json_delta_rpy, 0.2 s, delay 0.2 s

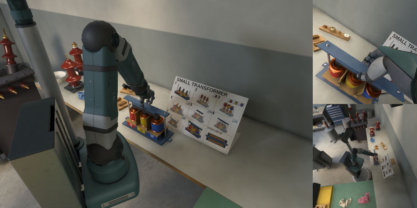R 325 372 177, -15 21 -97, 85 52 -2, 30, tips 15 24 124, 21 69 125, 4 69 125. Base. Camera 57 -509 814, 29 77 -57, 92 -38 -4

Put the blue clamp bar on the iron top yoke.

{"arm": {"position": {"x": 0.1, "y": -0.5, "z": -3.6}, "grip": 0.16}}
